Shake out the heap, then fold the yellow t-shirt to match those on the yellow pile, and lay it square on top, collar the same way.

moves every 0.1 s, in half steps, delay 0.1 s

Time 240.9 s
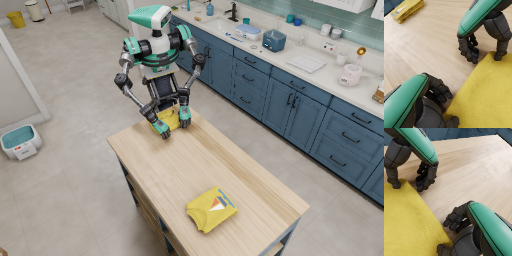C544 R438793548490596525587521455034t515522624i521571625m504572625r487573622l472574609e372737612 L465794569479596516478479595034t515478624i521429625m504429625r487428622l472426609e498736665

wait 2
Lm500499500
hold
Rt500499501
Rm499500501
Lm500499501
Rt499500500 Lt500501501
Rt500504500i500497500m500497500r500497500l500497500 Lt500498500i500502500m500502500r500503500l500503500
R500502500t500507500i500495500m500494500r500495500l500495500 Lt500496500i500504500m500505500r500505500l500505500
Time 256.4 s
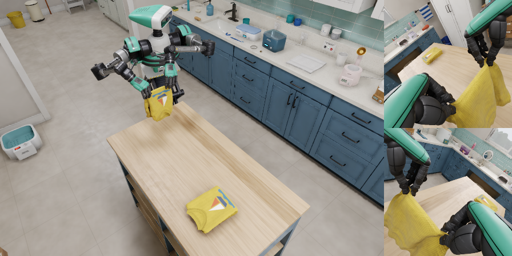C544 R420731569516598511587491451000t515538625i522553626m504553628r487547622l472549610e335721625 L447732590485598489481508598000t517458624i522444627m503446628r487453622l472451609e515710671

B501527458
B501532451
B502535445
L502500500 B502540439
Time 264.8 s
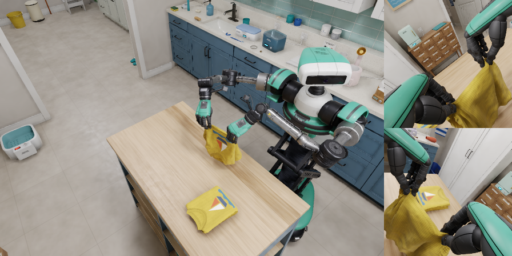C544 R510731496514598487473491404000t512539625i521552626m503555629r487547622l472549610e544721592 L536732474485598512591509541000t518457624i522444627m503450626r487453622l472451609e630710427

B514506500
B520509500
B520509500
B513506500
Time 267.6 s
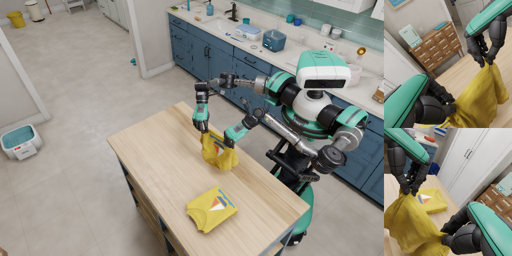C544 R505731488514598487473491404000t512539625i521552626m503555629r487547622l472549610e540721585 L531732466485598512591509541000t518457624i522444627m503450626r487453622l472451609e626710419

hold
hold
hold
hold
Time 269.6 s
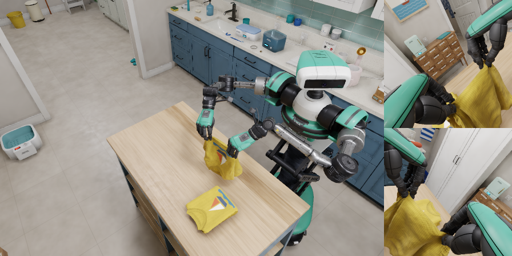C544 R509726470507597476462480409000t511539625i521552626m503556629r487547622l472549610e538721576 L533728447477597510592519533000t518457624i522444627m503451626r487453622l472451609e638714410

R502490442489512506500t511550468 L495490438496508511500e533506481
R499492443489512506500 L493492436496508511500e527510484
R495496444489510506500 L491494437496508509500
R491494445487508507500 L487492437496506511500
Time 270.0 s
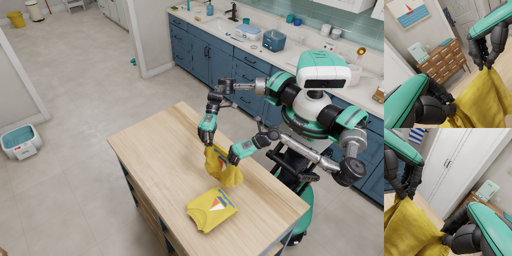C544 R510724458501595469456473415000t511539625i521552626m503556629r487547622l472549610e536722569 L532726434470595508592526528000t518457624i522444627m503451626r487453622l472451609e644715406

R488496443487506507500e497498464 L488496439497502513500
R488498441487504509500 L485496438495498513500
R486496440487504509500 L483496436495496513500
R481500439489504508500 L480498435495498515500
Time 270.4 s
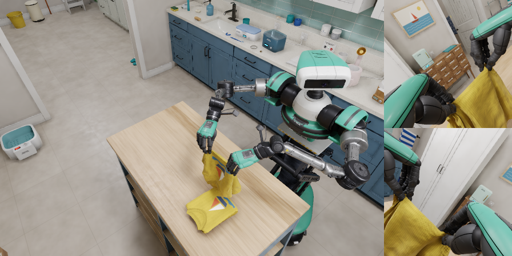C544 R507723446495592461454463419000t511539625i521552626m503556629r487547622l472549610e536721562 L529725421463593506590535525000t518457624i522444627m503451626r487453622l472451609e647717404

R477498437487504509500 L478498433495498515500
R475498440487502509500 L476498433495496515500
R470500443487502509500 L471498439495496515500
R467498448487504509500 L468498443495496515500
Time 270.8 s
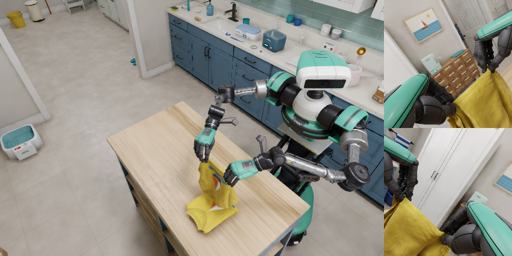C544 R503723433490588454454454424000t511539625i521552626m503556629r487547622l472549610e536723551 L525724407454589502586544525000t518456624i522443627m503451626r487453622l472451609e648720404

R464500452487504509500 L465500448495496515500e483504508
R463500459487504509500 L464500452495496515500e477500509
R460500465489504508500 L461500461495496513500
R461500471489504508500m502477487 L463500467496496511500
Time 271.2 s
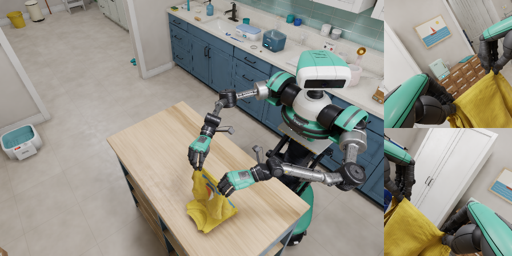C544 R496723422484583447455446429000t511540625i521552626m503556629r487547622l472549610e538724542 L517724396445584498581554525000t518456624i522443627m503451626r487453622l472451609e645721406

R464500475491502508500i496470484 L463500471496496511500
R467502476491502506500 L466502472496496511500
R469500478491502506500 L468502476496498511500
R471502479493504506500 L471502477498498509500
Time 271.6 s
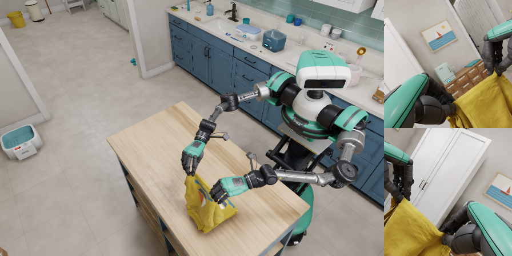C544 R488723416479579442457440433000t511539625i522552626m504556629r487547622l472549610e540724535 L509724389439579494576560525000t518456624i522443627m503451626r487453622l472451609e638722409

R474502481493502504500 L473502479498498509500
R476502484495502503500 L476502482497498507500
R479502488495502503500 L480504484499498506500
R485500489497502505500 L483502487499498504500i495535482
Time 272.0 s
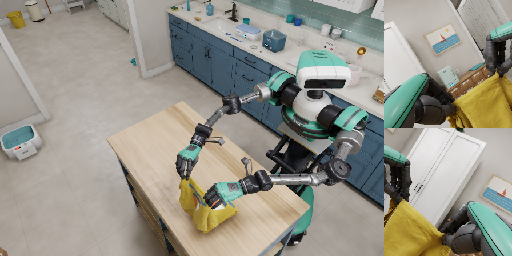C544 R482724412477576439458436436000t511539625i522551626m504556629r487547622l472549610e542724529 L503725385435576492572564525000t518456624i522443627m503451626r487453622l472451609e633722413

R488500490496502503500 L488502490499498504500
R491500494 L490498492
R495500497498500500500 L495500495498500502500
hold
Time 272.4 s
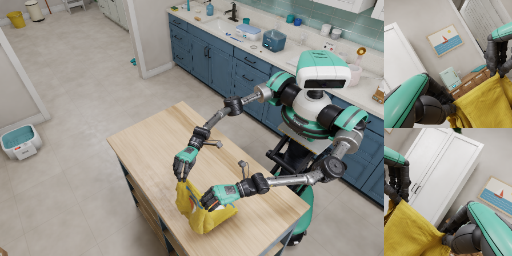C544 R479725409474574438458434438000t511539625i522551626m504556629r487547622l472549610e544723525 L500726382433574491570566526000t518456624i522443627m503451626r487453622l472451609e629722416

hold
hold
hold
hold
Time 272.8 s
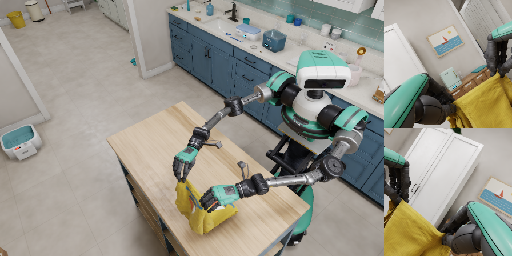C544 R479724409474574437458433438000t511539625i522551626m504556629r487547622l472549610e544723525 L500726382433574491570567525000t518456624i522443627m503451626r487453622l472451609e628722416

hold
hold
hold
hold
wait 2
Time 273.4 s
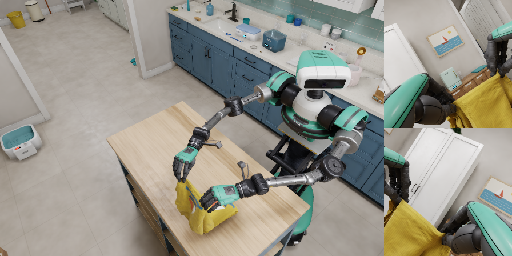C544 R479725409474574438458433438000t511539625i522551626m504556629r487547622l472549610e544723525 L500726382433574491570567525000t518456624i522443627m503451626r487453622l472451609e628722416

hold
hold
R500502498 L500502500
R498508498498500502500 L498506498
R495514497 L495514497500500502500
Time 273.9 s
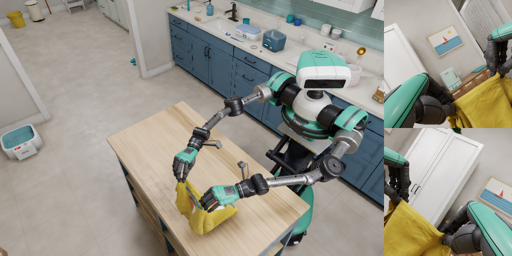C544 R479725409474574437458433438000t511539625i522551626m504556629r487547622l472549610e544723525 L500726382433574491570567525000t518456624i522443627m503451626r487453622l472451609e628722416

R495518497 L495520497498500502500
R497522496496500501500 L497524496499500504500
R497526496496500503500 L497526496
R498530498496500503500 L499528496499500504500
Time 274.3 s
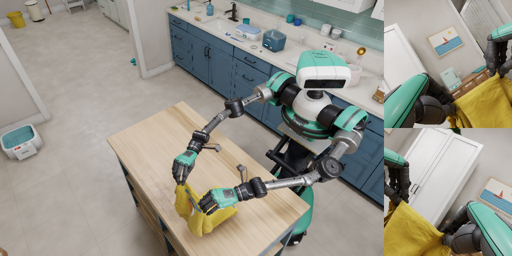C544 R478729408473572436459432440000t511539625i522551626m504556629r487547622l472549610e545725524 L499730381431572491569568525000t518456624i522443627m503451626r487453622l472451609e628724417

R500530500496500503500 L500530498497500505500
R503530504e497514513 L504530501
R507526507498498500500 L507526507
R517520513 L517522513
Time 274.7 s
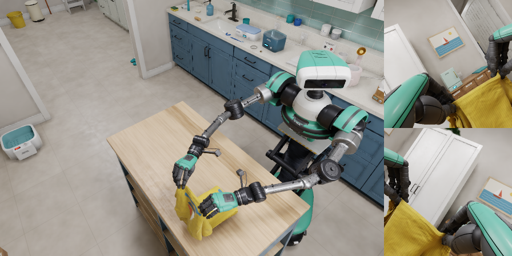C544 R478735408472571435460430441000t511539625i522551626m504556629r487547622l472549610e545729525 L499737381430571490567570524000t518456624i522443627m503451626r487453622l472451609e628728417

R525522521500498500500 L526520519500502500500e537518472
R534520526502498500500 L533518522502502498500
R536518525 L536516525502502498500
R534516526502498498500 L534516526
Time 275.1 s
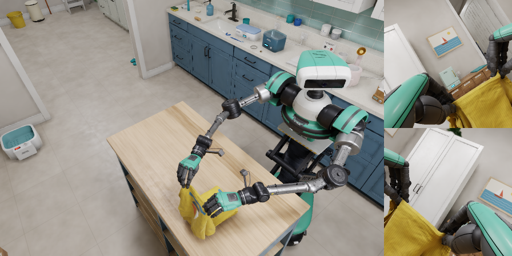C544 R483740412473571435461430440000t511539625i522551626m504556629r487547622l472549610e542734532 L504741385430571491568570523000t518456624i522443627m503451626r487453622l472451609e635732413

R532516524 L531516522
R529514523 L529516521500502498500
R529516523502498500500 L529514523
R531514522 L531514522
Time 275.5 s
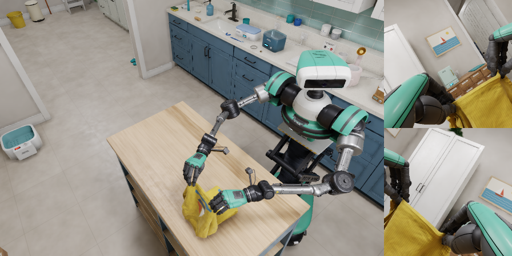C544 R489743417474571435460431440000t511539625i522551626m504556629r487547622l472549610e542741540 L510744390431572491569569523000t518456624i522443627m503451626r487453622l472451609e642739410

R531514522502498500500 L531514522502502500500
R531514522 L529516523
R529516523502498498500 L529516521502502498500
R527518521 L527518521
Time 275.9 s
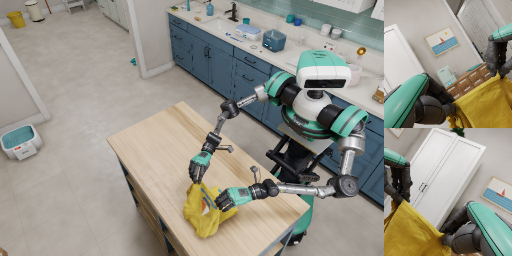C544 R495746422475572435461431439000t511539625i522551626m504556629r487547622l472549610e542746546 L516747395431572492569569523000t518456624i522443627m503451626r487453622l472451609e649744409

R524518519502496500500 L524516518500502498500
R522516516e499506525 L522516516
R519514514 L519514512500502498500
R517512511502498498500 L517514513
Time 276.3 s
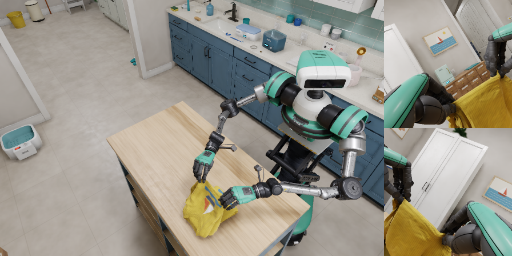C544 R500750425476573436462432437000t511539625i522551626m504556629r487547622l472549610e542749552 L521751398432573493570568522000t518456624i522443627m503451626r487453622l472451609e654748408

R512510510 L512510510502502498500
R510508508 L509508506
R507508507 L507504505
L505504503
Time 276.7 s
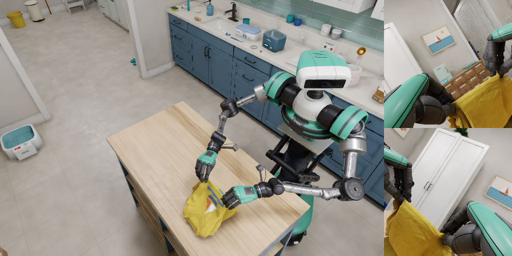C544 R502752427477573436461433437000t511539625i522551626m504556629r487547622l472549610e543750554 L523753400433574494571567522000t518456624i522443627m503451626r487453622l472451609e656749408

L502500502
hold
hold
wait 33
R505502503 L502502502
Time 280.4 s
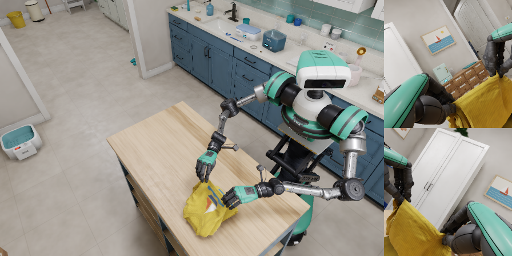C544 R503752427477574436461433437000t510540625i522551626m504556629r487547622l472549610e543751555 L524754400433574494571567522000t518456624i522443627m503451626r487453622l472451609e657750408

R507504505 L507506505
R510510508500498500500 L512510508
R513512512 L514512509500502500500
R519518514 L517518511
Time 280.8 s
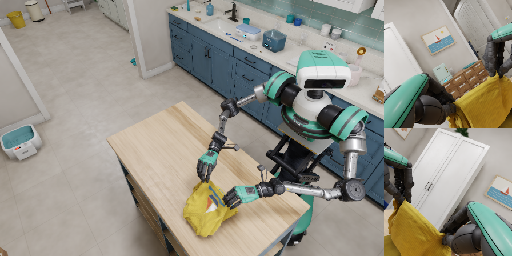C544 R504754429478574436462433436000t510540625i522551626m504556629r487547622l472549610e543752556 L525755402433574494571567522000t518456624i522443627m503451626r487453622l472451609e658751408

R522520516 L519522514
R524526516500498500500 L521526514500502500500
R524528518 L522526516
R524528518500498500500 L521528514
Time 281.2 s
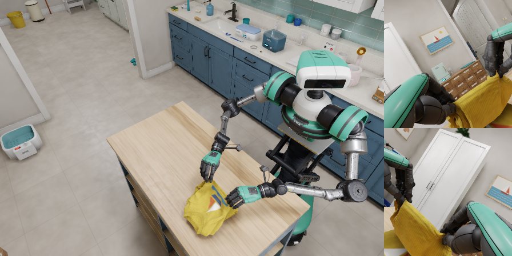C544 R509759432478573436463433436000t510540625i522551626m504556629r487547622l472549610e545755560 L529760404432574495571567521000t518456624i522443627m503451626r487453622l472451609e662754409

R524528518 L521532514
R524530516 L521532514
R524532516 L521532514
R522532516 L519530514
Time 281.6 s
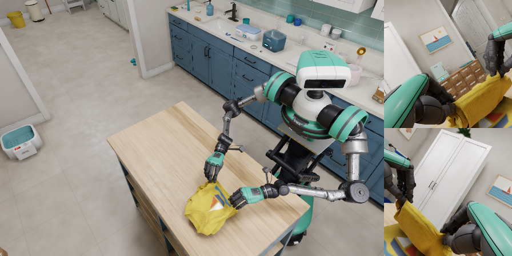C544 R513765435478573436463433436000t510540624i522551626m504556629r487547622l472549610e548760564 L533766407432574495571567521000t518456624i522443627m503451626r487453622l472451609e667758410

R519532514 L517532513
R517534513 L517532511
R517534511 L514534509
R515534511 L514534507
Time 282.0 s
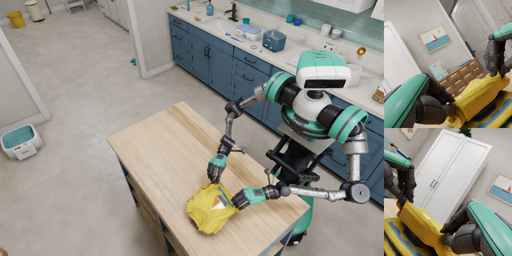C544 R517772438478573436463433436000t510540624i522551626m504556629r487547622l472549610e552764567 L537773410432573496571567520000t518456624i522443627m503451626r487453622l472451609e670763413

R512532510 L512532508
R509528506 L509528506
R507524505 L507524503
R505518505 L504518501
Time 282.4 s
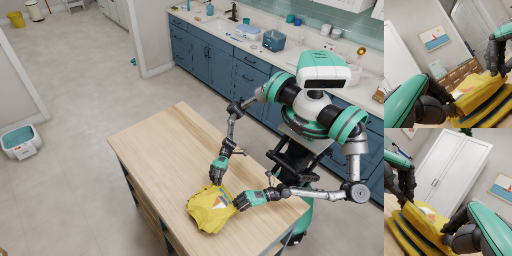C544 R519778440478573436463433436000t510540624i522551626m504556629r487547622l472549610e555768569 L539779412432573496571567520000t518456624i522443627m503451626r487453622l472451609e673766416

R503512504 L502512502
hold
hold
hold
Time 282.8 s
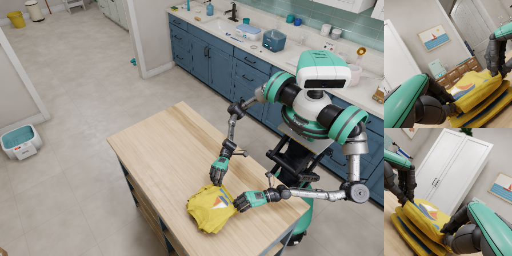C544 R520780440478573436463433436000t510540624i522551626m504556629r487547622l472549610e557769570 L539781412432574496571567520000t518456624i522443627m503451626r487453622l472451609e674768417

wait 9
R500500500
hold
hold
hold
hold
Rt511542475i497477488m501482489r500503500l500503500 L502502500t503462476i496529486m502510493r500497500l500497500
Rt507518491i499495496m500496495r500512501l499510501 Lt499486492i498508496m501497497r499488501l499489501
Rt505493499i499510499m499510498r500516501l500517500 Lt497511500i499494498m500486500r499484501l499482501
Rt505485500i499516500m499511498r500516500l500516500 Lt496519501i499488499m499486500r500484500l501487500
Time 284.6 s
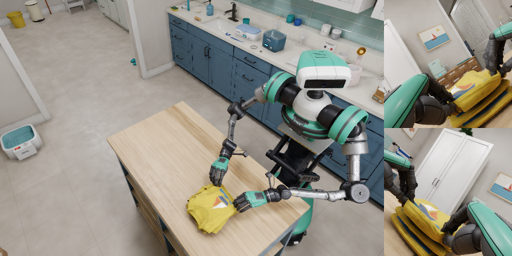C544 R520781440478573436463433436000t510541623i522554626m505558627r487555622l472556610e557769570 L540782412432574496571567520000t519455623i522441627m505447625r487445622l471444610e674768417

Rt505482501i499515499m500510498r500509499l501509499 Lt496522502i499491498m500485501r501491499l501492499
Rt501489501i500509500m500504499r500505499l501505499 Lt498512501m500493500r501495499l501495499
Rt500497501i500501500m500500499 Lt500503500i500500499m500498500
Rt499501500m500499500 Lt500498500i500501500
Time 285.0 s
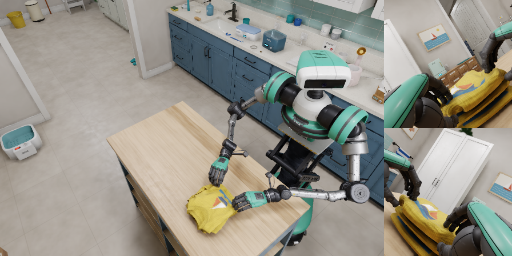C544 R520781440478574436463433436029t516524624i521569625m504569625r487567622l473569609e557769570 L540782412432574496571567520029t515476624i521432625m504431626r488433622l472432609e674768417

Lm500501500l500499500
Lt500499500
hold
R502502502
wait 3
